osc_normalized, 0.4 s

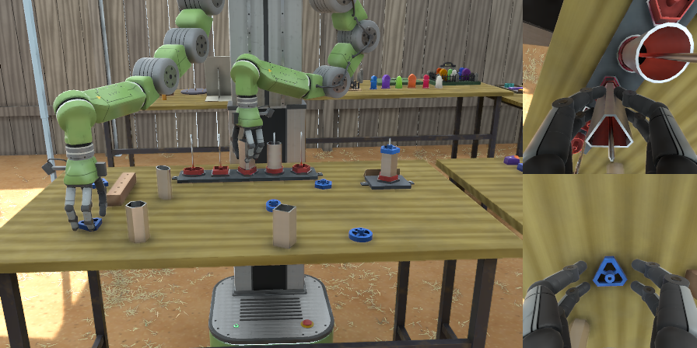R 582 -442 23, 0 0 -100, -100 3 0, 64, tips 18 -40 146, 18 40 147, -18 40 147, -18 -40 147. L 230 -69 66, 0 -1 -100, 86 51 0, 8, tips 18 12 145, 18 -12 146, -18 -26 146, -18 26 146. Base. Camera 1680 -54 478, -95 2 -31, 2 100 -2

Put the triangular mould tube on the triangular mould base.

[-0.001, -0.001, -0.044, 0.000, 0.000, 0.000, -0.02, 0.000, 0.000, 0.000, 0.000, 0.000, 0.000, 0.000, 0.000, 0.000, 0.000, 0.000, 0.000, -0.003, 0.004, -0.124, 0.000, 0.000, 0.000, 1.00, 0.003, 0.009, 0.006, 0.000, -0.010, 0.010, 0.000, -0.013, 0.009, 0.000, 0.012, 0.009, 0.000, 0.000, 0.000]
